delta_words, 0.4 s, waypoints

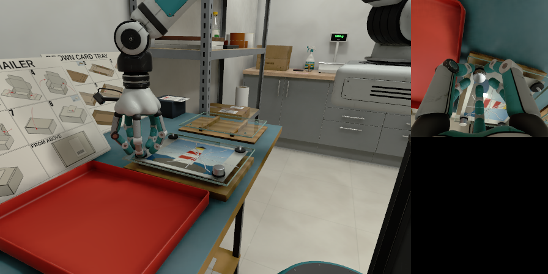R -153 250 598, 1 100 0, 90 -1 45, 40, tips 0 -28 146, 27 -9 146, 16 23 146, -16 23 146, -26 -8 146. Base. Camera 315, 1 34 94, 100 -3 0

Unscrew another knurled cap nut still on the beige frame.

R down 4 ccw 1 close 12t500508500i495502500m497495500r504494500l505501500 B500500500
